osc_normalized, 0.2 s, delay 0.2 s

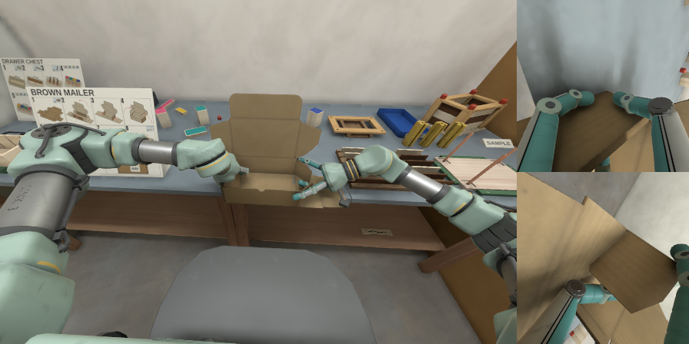R 489 -114 17, 1 84 -54, -1 54 84, 129, tips 0 19 127, 78 54 139, -92 48 133. L 535 125 32, 61 0 -79, 69 50 53, 39, tips 0 24 145, 20 -11 145, -31 -19 146. Base. Head 3 45. Camera 104 4 466, 71 4 -71, 5 -100 0

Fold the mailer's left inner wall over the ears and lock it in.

[0.002, 0.002, 0.000, 0.000, 0.000, 0.000, -0.61, 0.000, 0.000, 0.000, 0.000, 0.000, 0.000, 0.000, 0.000, 0.000, 0.000, 0.000, 0.000, 0.000, 0.000, 0.000, 0.78, 0.000, -0.022, -0.002, -0.024, 0.010, -0.003, 0.015, 0.013, -0.004, 0.000, 0.000, 0.000, 0.000, 0.000]
